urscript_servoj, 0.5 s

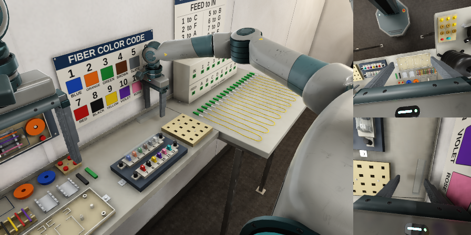R joints 92 33 -104 64 -84 78 -57, 764 -308 47, 3 0 -100, 100 -5 3, 85. L joints 126 53 -97 122 119 -97 70, 454 259 316, 0 0 -100, 0 100 0, 128. Torso joints 745. Base. Camera 98 319 627, 54 -63 -56, -76 -65 0
servoj([1.6065, 0.5732, -1.8066, 1.1091, -1.4622, 1.3601, -0.9983]) # right
rq_move(86) # right
servoj([2.1923, 0.9212, -1.6994, 2.1276, 2.0805, -1.6846, 1.2133]) # left
rq_move(0) # left
set_torso([0.745])
set_base([0.000, 0.000, 0.0000])

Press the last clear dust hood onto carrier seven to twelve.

servoj([1.5999, 0.5740, -1.8091, 1.1146, -1.4713, 1.3486, -0.9923]) # right
set_base([0.000, 0.000, 0.0001])
